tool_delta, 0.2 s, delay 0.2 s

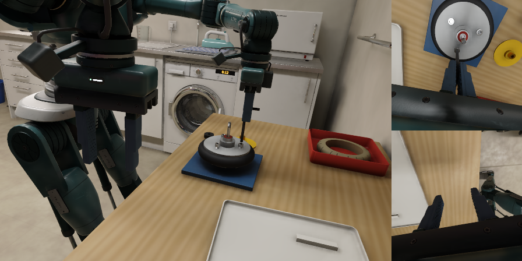R -101 178 322, -1 100 0, -98 -1 19, 49. L 140 219 639, 0 100 -1, 24 1 97, 5. Base. Camera 371, 2 38 92, 100 -6 0

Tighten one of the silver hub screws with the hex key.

R500500500 L502503500500500393495 B500500500
